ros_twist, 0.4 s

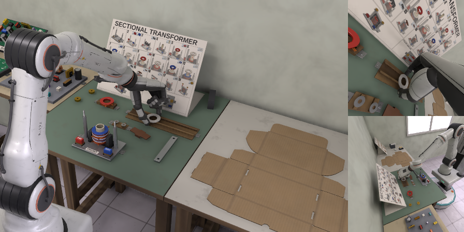R 647 -112 25, -7 -33 -94, 97 -26 2, 32, tips 22 30 177, 22 104 178, 9 62 105, -14 57 94, -30 55 84. Base. Camera -479 -549 899, 77 24 -58, 33 -94 5

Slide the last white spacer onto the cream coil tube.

twist: {linear: {x: 0.000, y: 0.000, z: 0.000}, angular: {x: 0.00, y: 0.00, z: 0.00}}
gripper: {position: 0.016}
thumb: {thumb_x: 0.000, thumb_y: 0.004, thumb_z: -0.002}
index: {index_x: 0.000, index_y: -0.005, index_z: -0.002}
middle: {middle_x: 0.000, middle_y: -0.003, middle_z: -0.013}
ring: {ring_x: 0.000, ring_y: 0.000, ring_z: -0.010}
little: {little_x: 0.001, little_y: 0.003, little_z: -0.009}
cmd_vel: {linear: {x: 0.000, y: 0.000}, angular: {z: 0.000}}
